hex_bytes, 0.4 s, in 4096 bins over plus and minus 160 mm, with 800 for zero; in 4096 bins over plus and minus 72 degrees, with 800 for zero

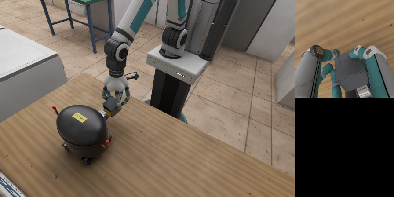R -99 539 503, -4 99 -11, -39 -11 -91, 47, tips 0 -29 147, 27 -9 147, 33 21 147, -27 1 139, -33 -11 147. Base. Camera 635, 7 71 71, 100 -9 0

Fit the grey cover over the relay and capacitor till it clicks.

800800800800800800C1C8007DC8008217F57FD7FE7F37F87B38888518007F17FE800800800
